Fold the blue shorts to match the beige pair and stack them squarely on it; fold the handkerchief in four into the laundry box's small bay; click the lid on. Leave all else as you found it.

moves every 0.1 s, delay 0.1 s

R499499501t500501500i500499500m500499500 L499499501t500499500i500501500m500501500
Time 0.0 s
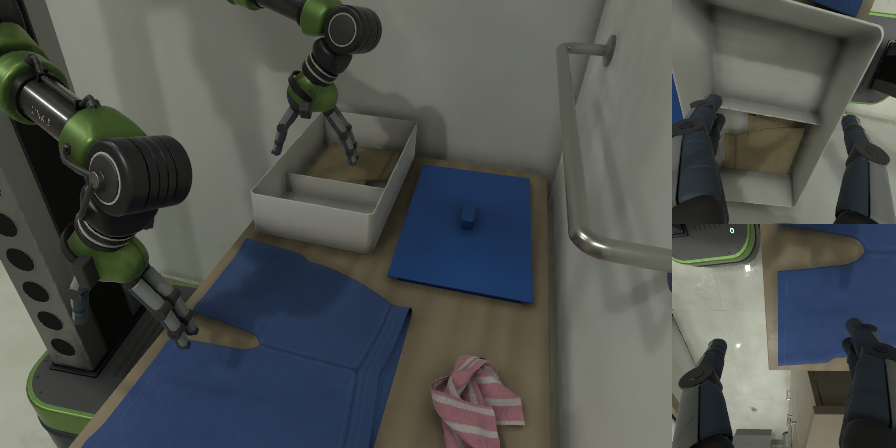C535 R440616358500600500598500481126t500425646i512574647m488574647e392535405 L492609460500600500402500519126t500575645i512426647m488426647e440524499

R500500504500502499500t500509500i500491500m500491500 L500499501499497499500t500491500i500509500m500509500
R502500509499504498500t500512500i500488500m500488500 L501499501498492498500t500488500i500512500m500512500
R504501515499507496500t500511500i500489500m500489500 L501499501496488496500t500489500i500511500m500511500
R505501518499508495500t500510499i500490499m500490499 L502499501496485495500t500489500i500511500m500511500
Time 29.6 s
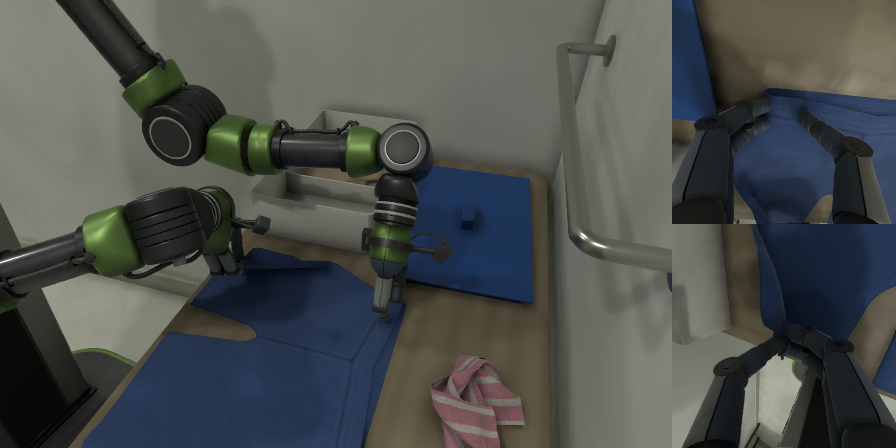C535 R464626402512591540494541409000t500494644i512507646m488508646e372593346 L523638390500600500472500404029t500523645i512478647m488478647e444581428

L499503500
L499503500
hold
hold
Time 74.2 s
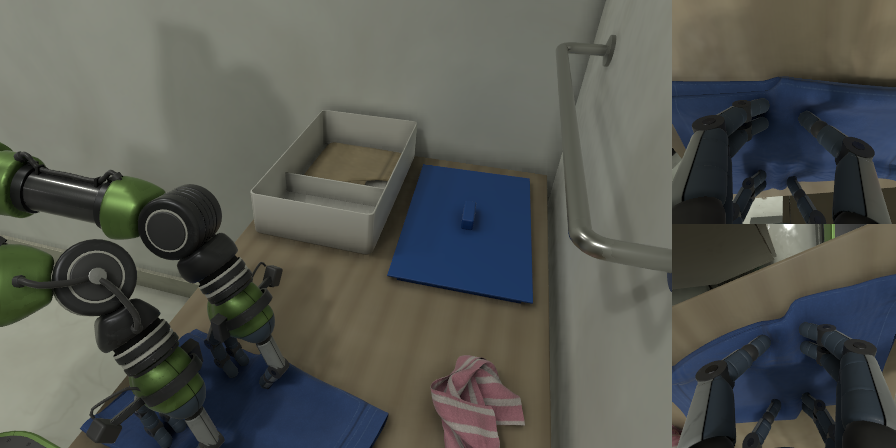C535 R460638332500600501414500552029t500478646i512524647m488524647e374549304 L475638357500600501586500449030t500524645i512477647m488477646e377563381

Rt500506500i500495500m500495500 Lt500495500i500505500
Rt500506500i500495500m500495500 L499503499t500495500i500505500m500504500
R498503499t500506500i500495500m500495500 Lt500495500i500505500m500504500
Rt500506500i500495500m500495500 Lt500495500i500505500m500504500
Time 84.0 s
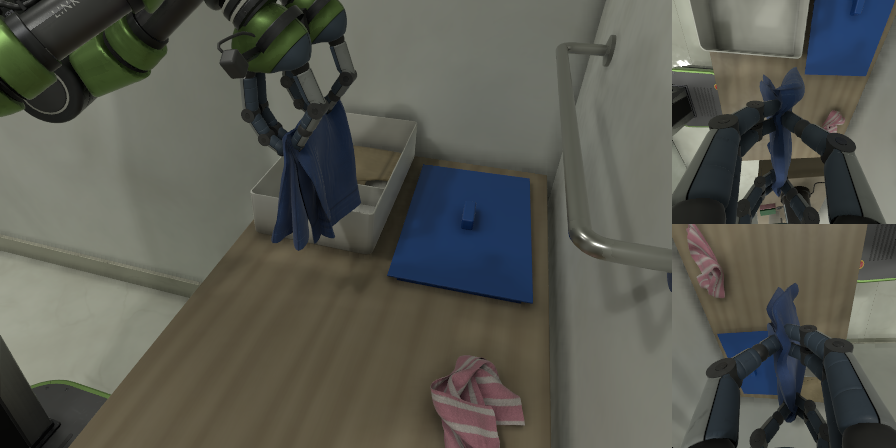C535 R489567389512599496405513530001t500489643i512507646m488507646e397542350 L499568417511599496594488469000t500504642i512489646m488488646e403561423

B499520500
B499530499
B499538499
B499545499
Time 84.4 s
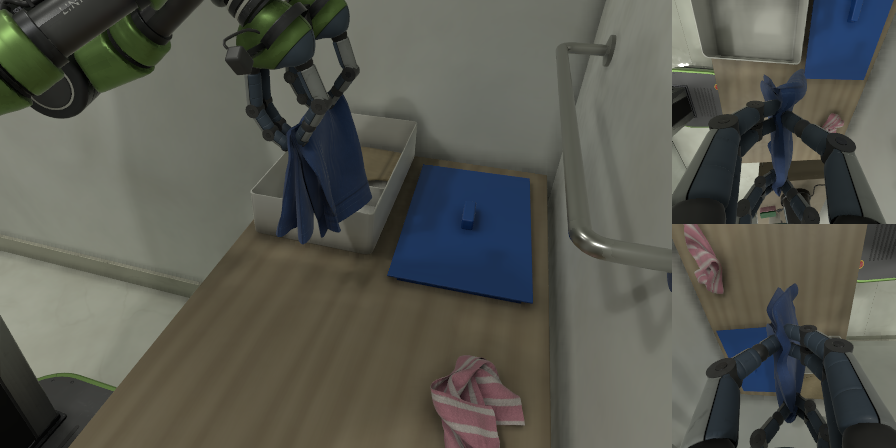C535 R492567396512599496405513530001t500489643i512507646m488507646e401542361 L501567424511599497594488469000t500504642i512489646m488488646e406561433

B499550500
B499554499
B498557499
B498560499
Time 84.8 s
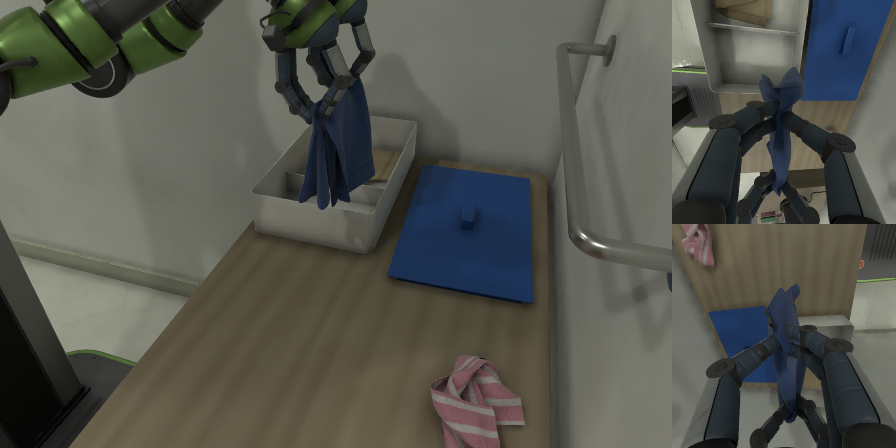C535 R498567417512599496405513530001t500489643i512507646m488507646e407542383 L508568445511599496594488469000t500504642i512489646m488488646e413561455

B498561499
B499561499
B499560499
B499557499
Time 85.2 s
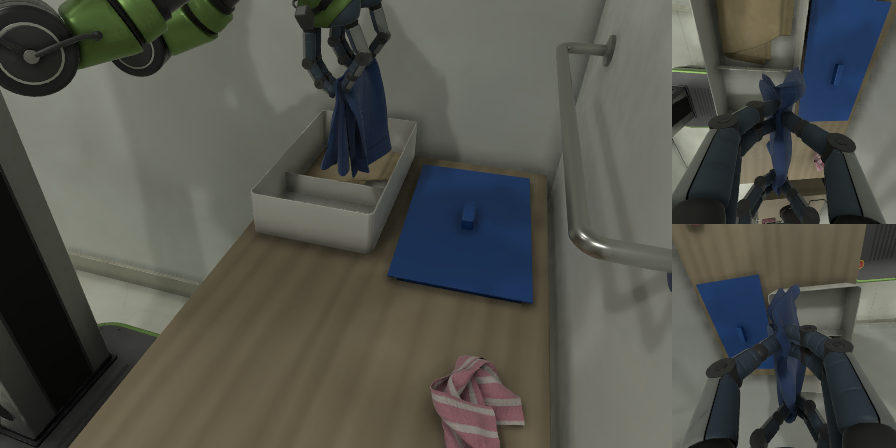C535 R506567442512599496406513530001t500489643i512507646m488507646e414542407 L515568470511599496594488469000t500504642i512489646m488488646e420561480

B498552499
B498547499
B499541499
B499534500
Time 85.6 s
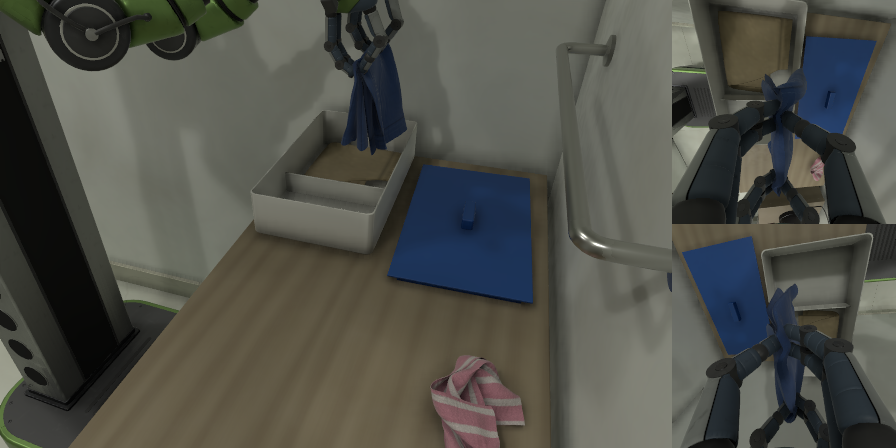C535 R512567462512599496406513531001t500489643i512507646m488507646e420542427 L522568490511599496594488468000t500504642i512489646m488488646e426561499

B499526500
B499518500
B500509500
hold
